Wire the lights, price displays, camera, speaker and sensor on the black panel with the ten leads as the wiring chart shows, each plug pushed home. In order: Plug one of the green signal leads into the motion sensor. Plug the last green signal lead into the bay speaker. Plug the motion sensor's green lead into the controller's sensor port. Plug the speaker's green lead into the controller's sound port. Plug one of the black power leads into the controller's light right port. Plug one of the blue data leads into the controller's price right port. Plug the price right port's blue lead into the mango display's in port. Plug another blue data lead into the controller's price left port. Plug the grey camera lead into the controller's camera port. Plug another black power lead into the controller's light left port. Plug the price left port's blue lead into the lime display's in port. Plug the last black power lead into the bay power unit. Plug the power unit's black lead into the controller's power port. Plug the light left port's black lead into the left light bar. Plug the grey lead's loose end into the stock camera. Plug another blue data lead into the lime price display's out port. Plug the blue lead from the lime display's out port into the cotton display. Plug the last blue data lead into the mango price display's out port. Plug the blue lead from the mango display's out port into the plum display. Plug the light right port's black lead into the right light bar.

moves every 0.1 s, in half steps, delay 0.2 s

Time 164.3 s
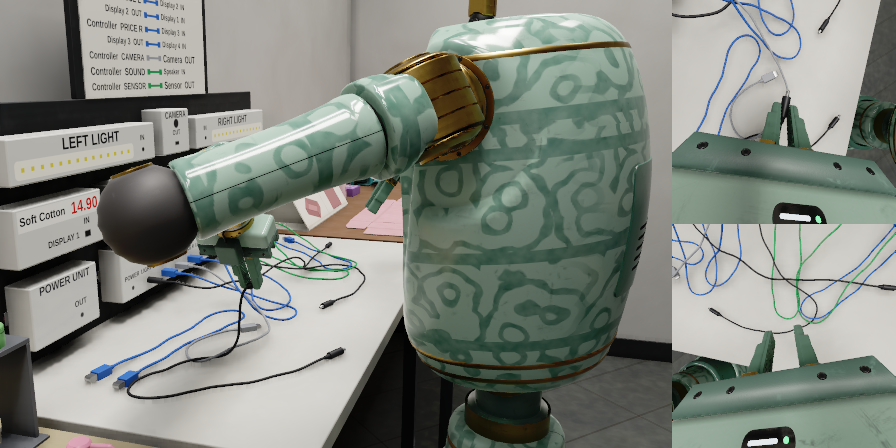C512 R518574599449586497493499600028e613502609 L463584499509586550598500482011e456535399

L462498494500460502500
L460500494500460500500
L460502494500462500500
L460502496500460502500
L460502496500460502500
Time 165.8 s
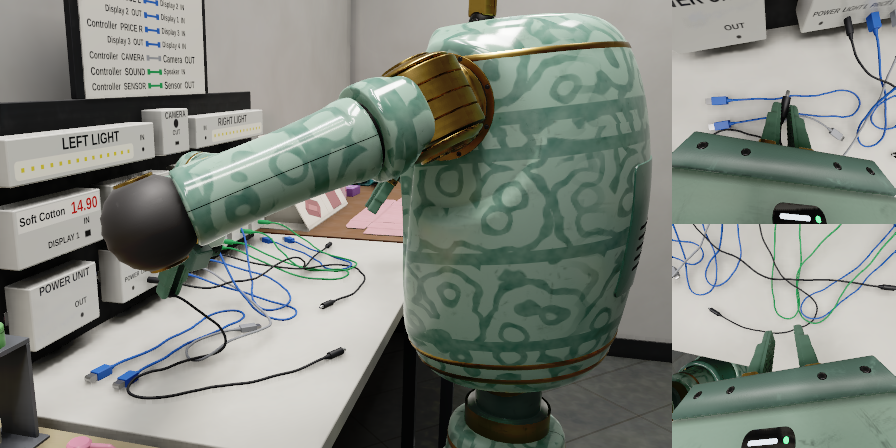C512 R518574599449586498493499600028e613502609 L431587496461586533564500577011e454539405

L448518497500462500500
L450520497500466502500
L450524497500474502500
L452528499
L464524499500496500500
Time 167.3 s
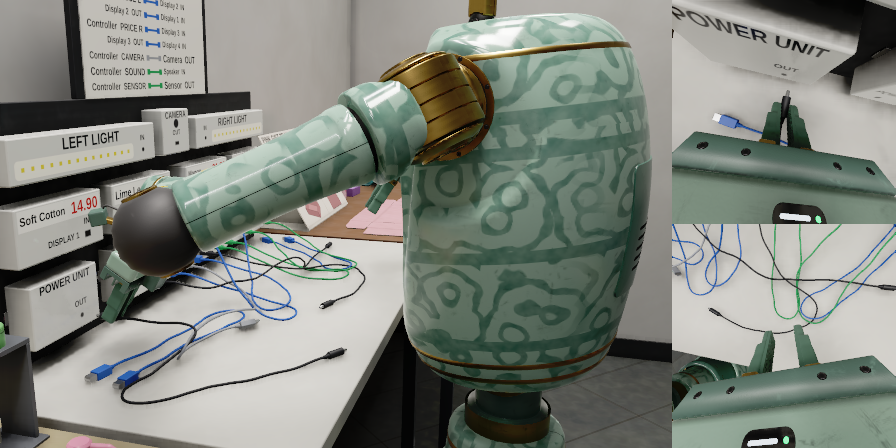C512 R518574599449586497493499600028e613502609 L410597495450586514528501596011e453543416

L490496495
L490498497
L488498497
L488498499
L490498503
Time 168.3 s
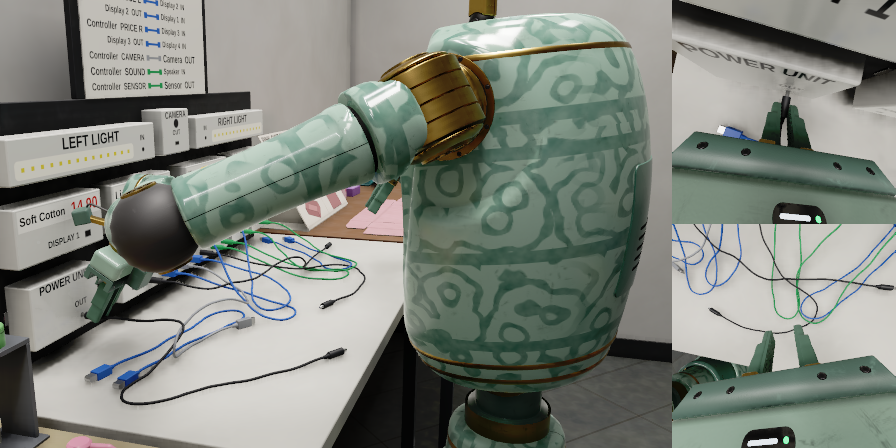C512 R518574599449586497493499600028e613502609 L405596494451586513528501596011e452542417

L482498504
L477500506
L475500506
L477498506
L473498507
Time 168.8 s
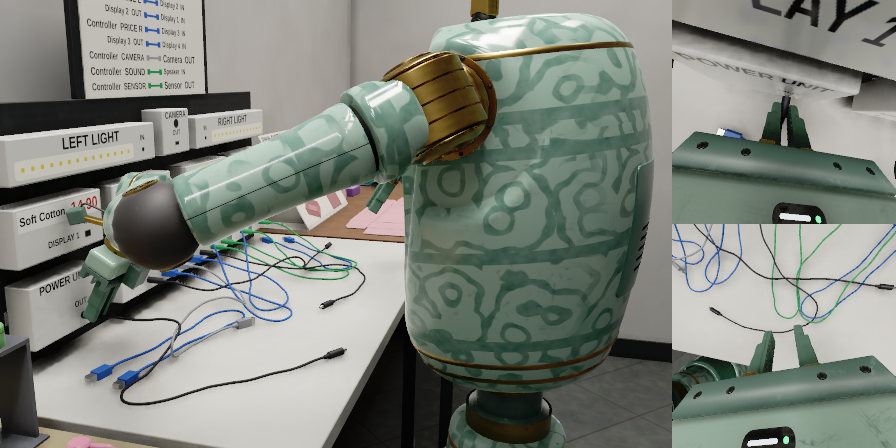C512 R518574599449586498493499600028e613502609 L403596495452587514528500596011e452542418

L496502502500500500500
L498500500502500504500
hold
hold
hold
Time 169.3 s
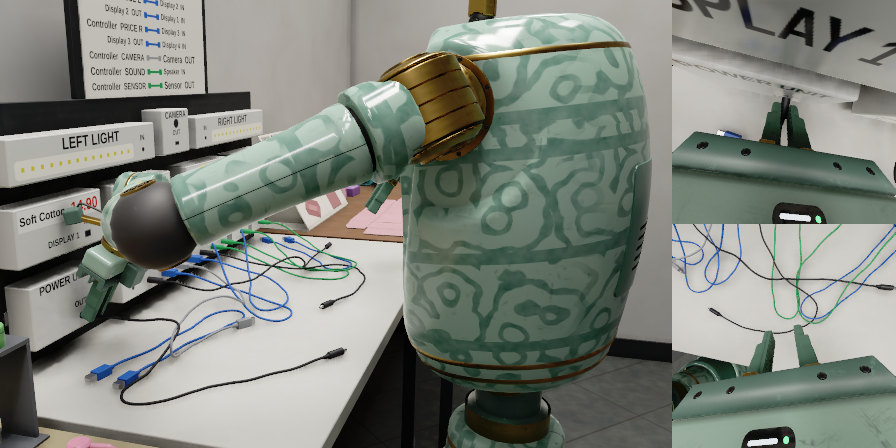C512 R518574600449586497493499600028e613502609 L403596495453587513528500596011e452542418

hold
L500500500500500500500
hold
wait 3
L500500500500500500518
hold
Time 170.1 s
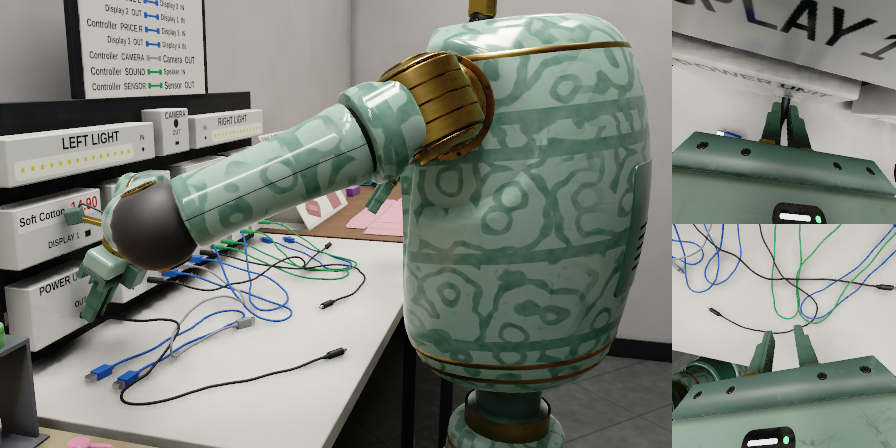C512 R518574599449586497493499600028e613502609 L403596495452587514528500596011e452542418

hold
hold
L506488497500500502500
L521466494502500504500
L531452491502508502500
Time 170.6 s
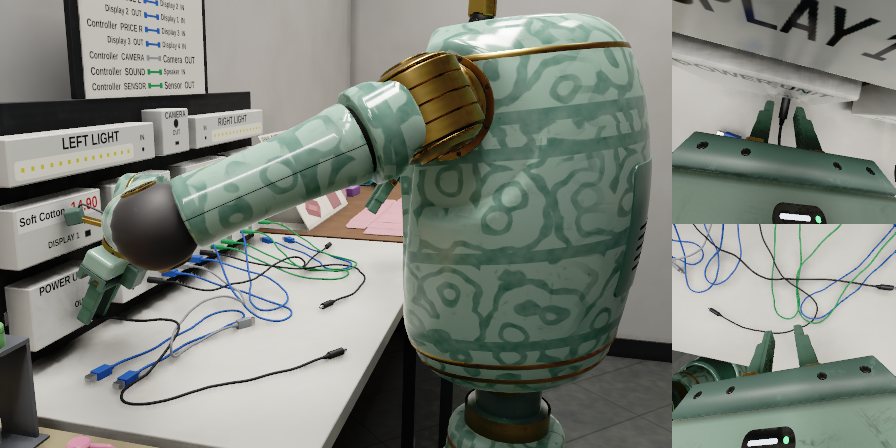C512 R518574599449586497493499600028e613502609 L403596495452587514528500596029e452542418

L537456491500522500500
L541466494498534500500
L547472494498538500500
L549478495498538500500
L551484497500540500500
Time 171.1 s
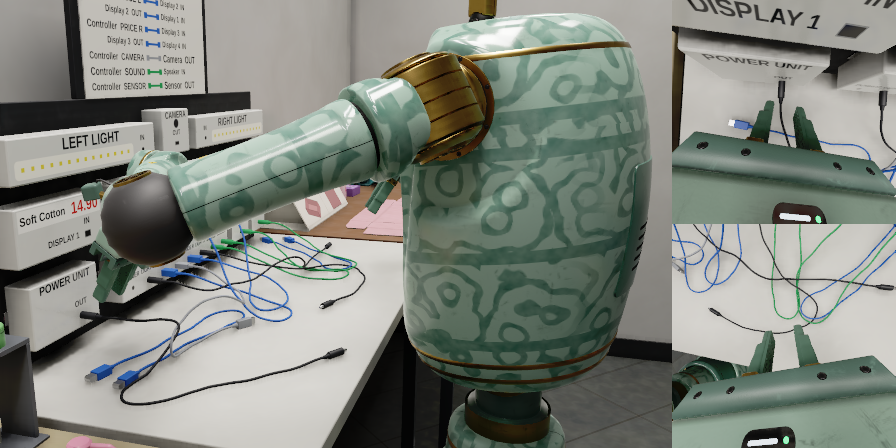C512 R518574599449586497493499600028e613502609 L412586493454586522544501590029e452539411

L553488497500540500500
L553490497500538500500
L555492497498538498500
L555494497498540498500
L554496499500540500500
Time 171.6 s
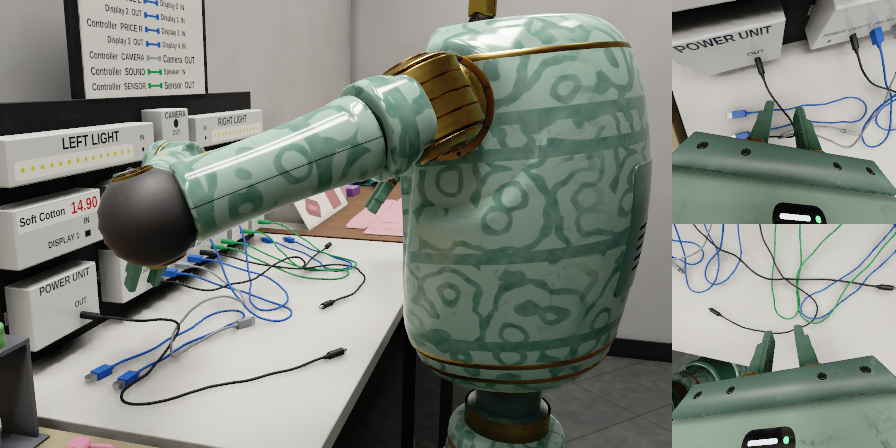C512 R518574599449586497493499600028e613502609 L427582492465586537575501566029e456536399

L555496497500538500500
L557498497500538498500
L557500497500538498500
L558502500500538500500
L558502500500538500500
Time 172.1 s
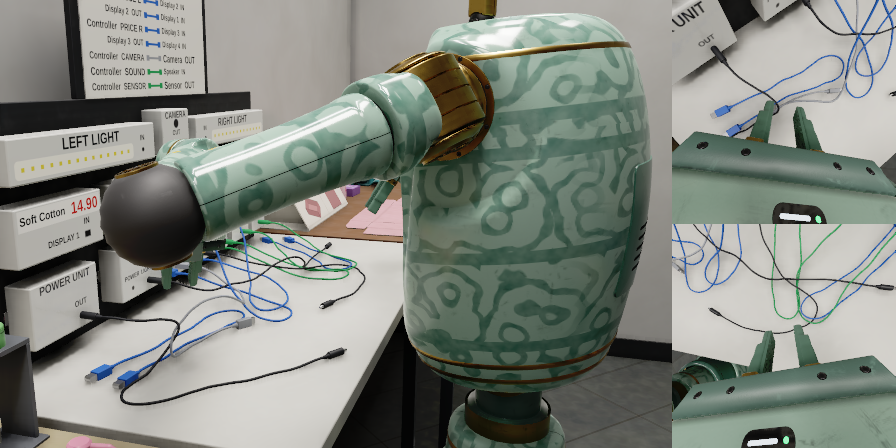C512 R518574599449586497493499600028e613502609 L440582492479586546592501539029e458534394

L558504500498538500500
L558504498498540500500
L558506498500540498500
L558508498500538498500
L560510498500538500500
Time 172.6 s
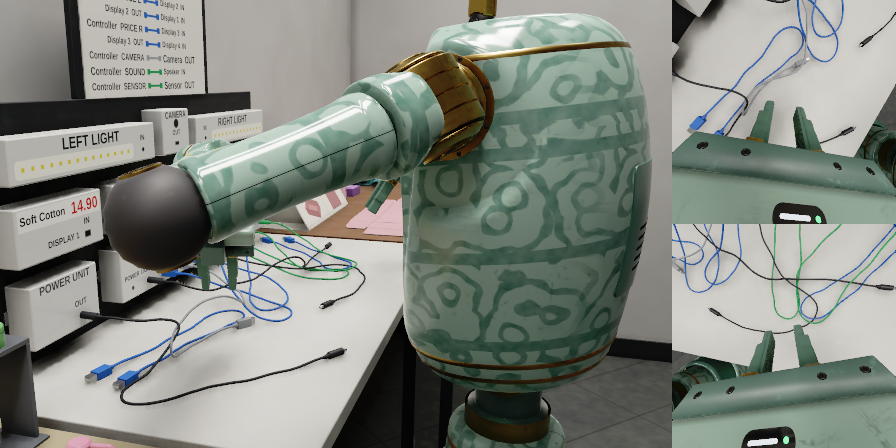C512 R518574599449586497493499600028e613502609 L455582492496586550600502504029e460534391

L560512500500538500500
L560514500498540500500
L560516500498540500500
L560518498500538498500
L562520498500538498500
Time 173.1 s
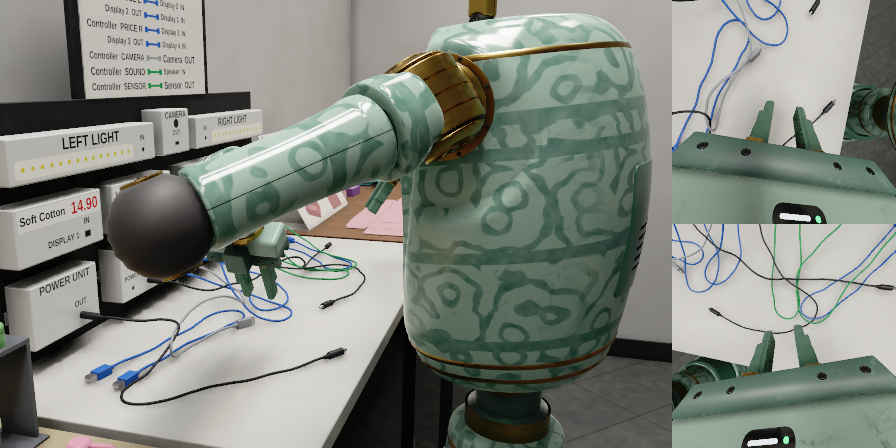C512 R518574599449586497493499600028e613502609 L471586491514587548595502469029e460536392

L560524498500538500500e494514522
L562530500498538500500
L560536500500538500500
L558542498500534500500
L551546497500526500500
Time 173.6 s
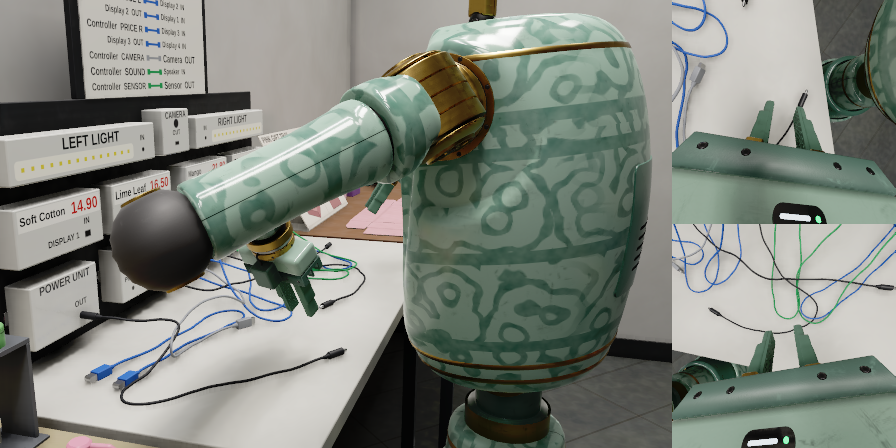C512 R518574599449586497493499600028e613502609 L487593491530587539578502438029e459541397

L540548498
L526538500500504500500
L512520499
hold
hold
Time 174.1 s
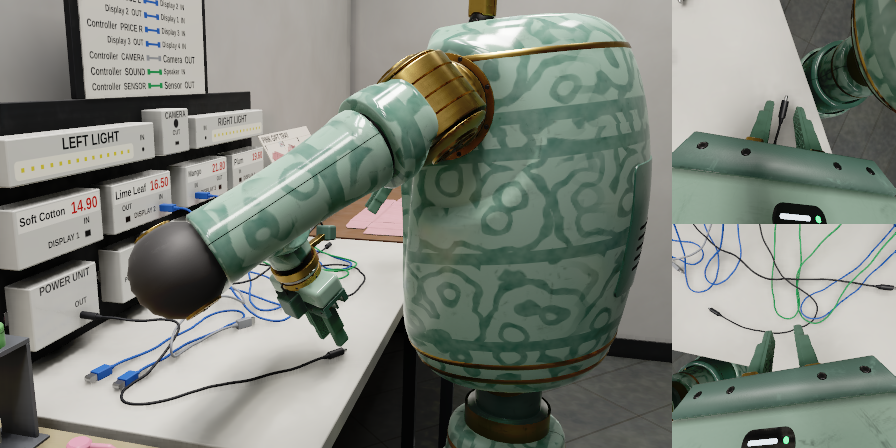C512 R518574599449586497493499600028e613502609 L498604491536587534567502426029e461550401

hold
hold
L496502496498500498500
L496508496498502496500
L498510498
L500510500
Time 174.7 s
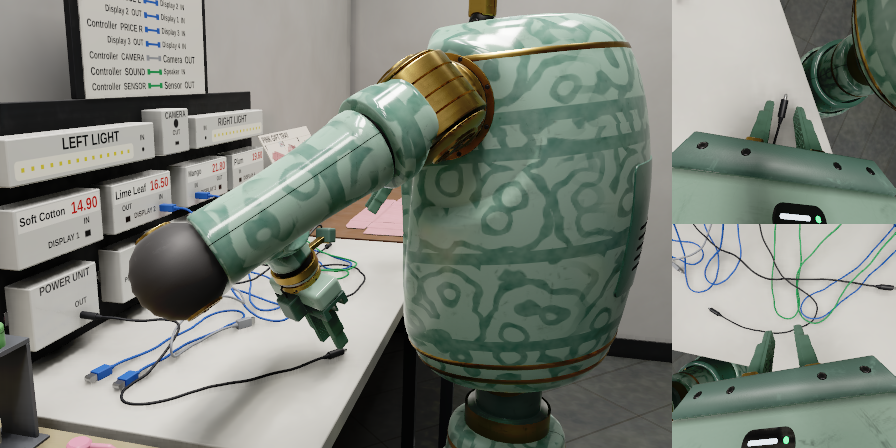C512 R518574599449586497493499600028e613502609 L498605490537587533567500426029e462549401

L500510500
L500512498
L500512498
L500510500
L500506500
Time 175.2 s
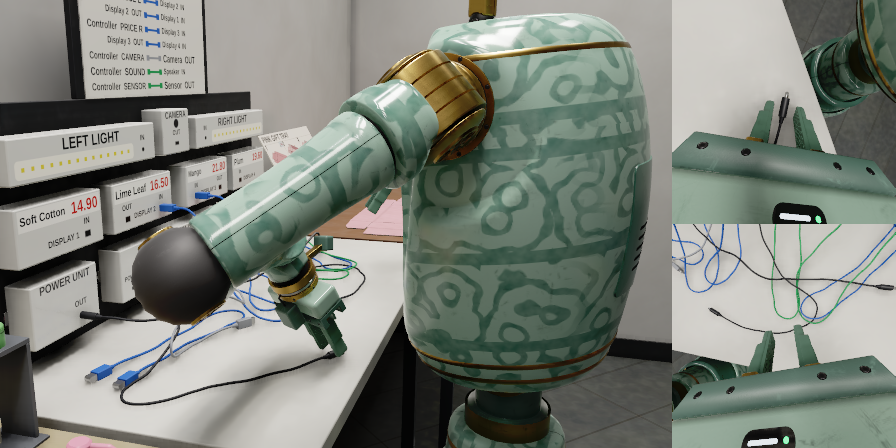C512 R518574599449586497493499600028e613502609 L498608490537587533566500425029e462550401

L500506500
L500506500
L502506500
L500506498
L500500500
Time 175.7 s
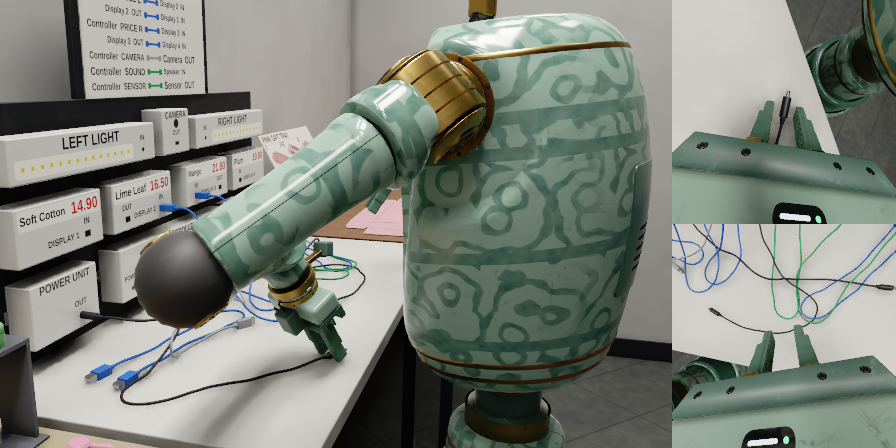C512 R518574599449586497493499600028e613502609 L497610490537587533566500425029e463551401

hold
hold
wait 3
L500500498500500500471
hold
hold
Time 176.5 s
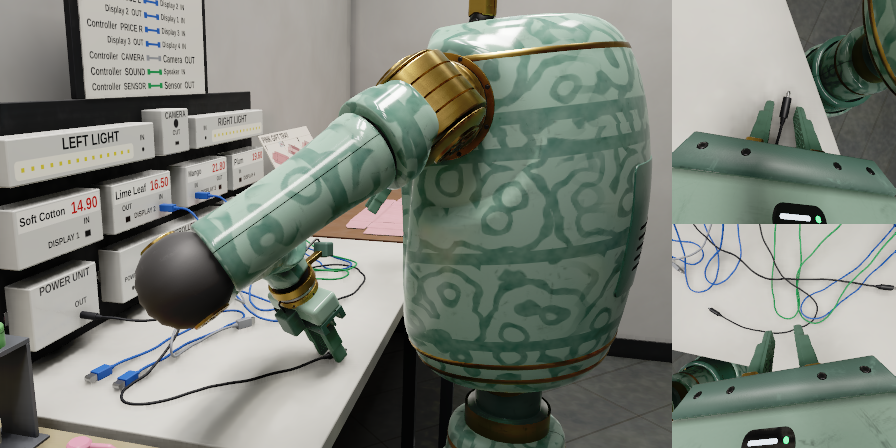C512 R518574599449586497493499600028e613502609 L497610490537587533566500425028e463552401

hold
hold
L500490500
L502474500
L502458500
L500446500
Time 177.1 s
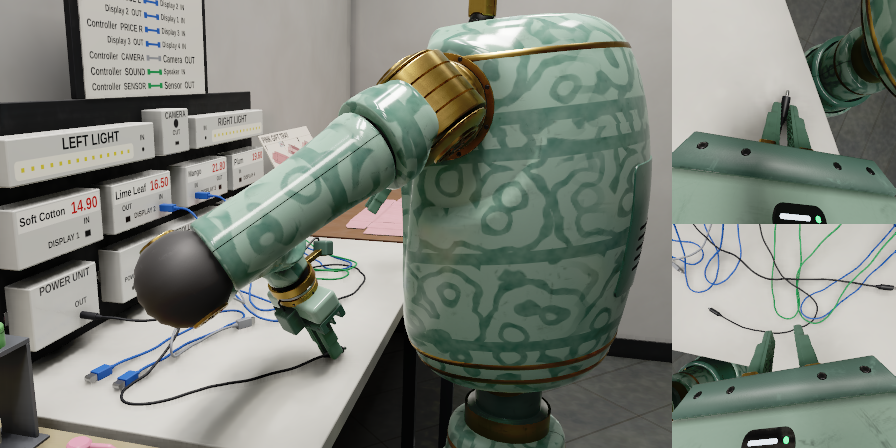C512 R518574599449586497493499600028e613502609 L497609490537587533567500425010e463551401

L500456500
hold
L502496500
hold
hold
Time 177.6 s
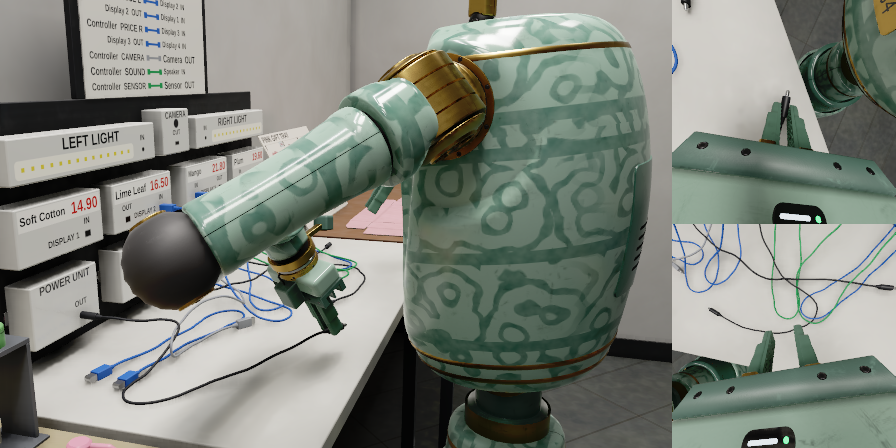C512 R518574599449586497493499600028e613502609 L497600490537587533567500425010e460547401

hold
L483480506500488500500
L464462515500474500500
L454456520498466500500
L452460524500464500500
L452464524500462502500
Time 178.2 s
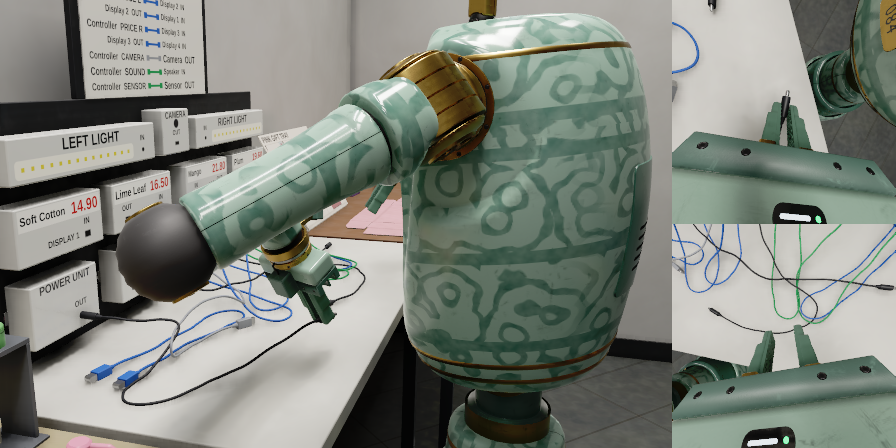C512 R518574599449586497493499600028e613502609 L493594492533587537575500434010e459545400

L452466524500462502500
L454472522500462500500
L454476522500462500500
L454478522500462502500
L452480522500462502500
